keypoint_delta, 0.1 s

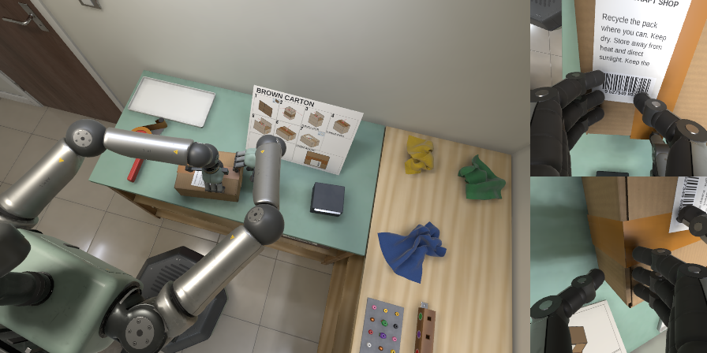R -86 1116 453, -50 86 7, -86 -50 11, 29, tips 0 -25 145, 23 23 147, 0 22 146, -23 23 147. L -183 1102 387, 1 100 -1, 13 1 99, 31, tips 0 25 145, 23 -23 146, 0 -23 146, -23 -23 147. Base. Camera 1224, 0 94 35, 100 0 0

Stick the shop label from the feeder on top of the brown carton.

R499502501507502498498499500t500499500i500500499m500501500r500500499 L500505499502500502500499494t500502501i500497500m500497500r500498500 B500500500
